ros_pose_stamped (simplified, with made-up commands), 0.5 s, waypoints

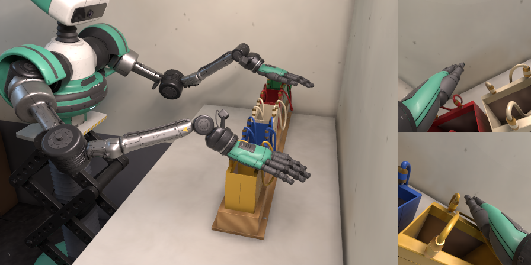R 728 -233 123, 31 8 -95, 95 -5 31, 29, tips 55 104 74, 27 144 96, 4 153 102, -18 145 97, -40 123 85. L 720 239 187, 33 -12 -94, -94 -6 -32, 29, tips 55 -104 74, 27 -143 97, 4 -153 102, -17 -145 97, -40 -123 85. Base. Camera 798 -1056 641, -26 87 -42, 96 28 -1
right_pose: {position: {x: 0.7276, y: -0.2331, z: 0.1233}, orientation: {x: 0.710, y: 0.685, z: 0.142, w: 0.078}}
right_gripper: {position: 0.0291}
right_thumb: {thumb_x: 0.0551, thumb_y: 0.1043, thumb_z: 0.0741}
right_index: {index_x: 0.0268, index_y: 0.1437, index_z: 0.0964}
right_middle: {middle_x: 0.0043, middle_y: 0.1532, middle_z: 0.1021}
right_ring: {ring_x: -0.0178, ring_y: 0.1450, ring_z: 0.0971}
right_little: {little_x: -0.0399, little_y: 0.1232, little_z: 0.0849}
left_pose: {position: {x: 0.7199, y: 0.2388, z: 0.1869}, orientation: {x: -0.710, y: 0.682, z: -0.161, w: 0.074}}
left_gripper: {position: 0.0291}
left_thumb: {thumb_x: 0.0551, thumb_y: -0.1039, thumb_z: 0.0741}
left_index: {index_x: 0.0267, index_y: -0.1434, index_z: 0.0970}
left_middle: {middle_x: 0.0043, middle_y: -0.1527, middle_z: 0.1017}
left_ring: {ring_x: -0.0174, ring_y: -0.1451, ring_z: 0.0973}
left_little: {little_x: -0.0397, little_y: -0.1229, little_z: 0.0850}
base: {forward: 0.0000, left: 0.0000, turn_left: 0.000}

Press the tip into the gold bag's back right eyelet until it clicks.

right_pose: {position: {x: 0.7243, y: -0.2351, z: 0.1008}, orientation: {x: 0.711, y: 0.683, z: 0.151, w: 0.076}}
right_gripper: {position: 0.0292}
right_thumb: {thumb_x: 0.0552, thumb_y: 0.1047, thumb_z: 0.0743}
right_middle: {middle_x: 0.0040, middle_y: 0.1532, middle_z: 0.1016}
right_ring: {ring_x: -0.0176, ring_y: 0.1452, ring_z: 0.0970}
right_little: {little_x: -0.0400, little_y: 0.1234, little_z: 0.0846}
left_pose: {position: {x: 0.7242, y: 0.2374, z: 0.1836}, orientation: {x: -0.710, y: 0.682, z: -0.159, w: 0.072}}
left_gripper: {position: 0.0297}
left_index: {index_x: 0.0272, index_y: -0.1438, index_z: 0.0968}
left_ring: {ring_x: -0.0174, ring_y: -0.1452, ring_z: 0.0972}
left_little: {little_x: -0.0397, little_y: -0.1230, little_z: 0.0849}
